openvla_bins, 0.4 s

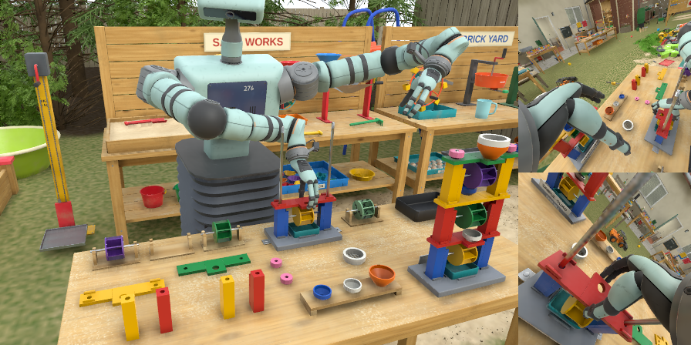R 133 78 1097, -1 94 34, 30 32 -90, 55, tips 12 0 104, 18 67 106, 4 68 105. L 371 -165 1009, -50 77 41, 21 -36 91, 81, tips 13 10 103, 18 -89 104, 3 -90 105. Base. Camera 594, 1 -93 -37

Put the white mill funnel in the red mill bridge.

129 106 119 128 128 128 216 129 127 128 128 136 128 128 136 128 128 128 128 128 128 128 255 128 128 128 128 128 128 128 128 128 128 128 128
